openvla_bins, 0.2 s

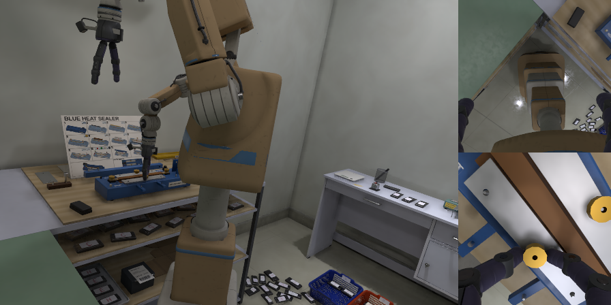R -367 102 1399, -15 96 25, -7 -27 96, 21, tips 0 -18 146, 0 19 147. L -337 -205 873, -15 96 25, 3 -25 97, 126, tips 0 75 146, 0 -74 147. Base. Camera 600, 15 -96 -25

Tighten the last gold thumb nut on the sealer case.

128 128 128 116 202 148 9 128 135 125 128 118 124 128 128 128 128 128 128 255 128 128 128 128 128 128 128 128 128
